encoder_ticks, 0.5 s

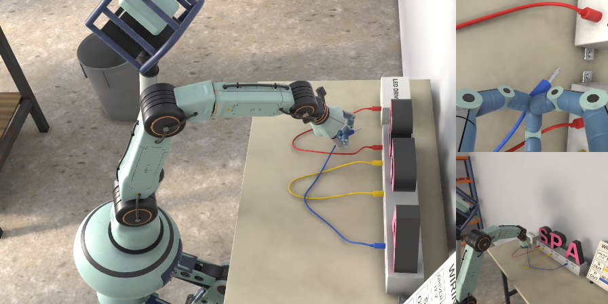R joints -32 6 92 6 40 37, 508 329 903, 34 41 -85, 94 -24 26, 1, tips 0 -9 133, 5 3 129, -8 6 133. Torso joints 11. Base. Camera 813 -894 2227, -33 60 -73, 93 35 -14
1682,2113,3096,2112,2503,2463,1,0,-9,133,5,3,129,-8,6,133,11,0,0,2048

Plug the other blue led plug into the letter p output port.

1592,1901,3358,1916,2413,2770,0,0,0,127,-2,-1,125,3,-2,124,11,0,0,2048
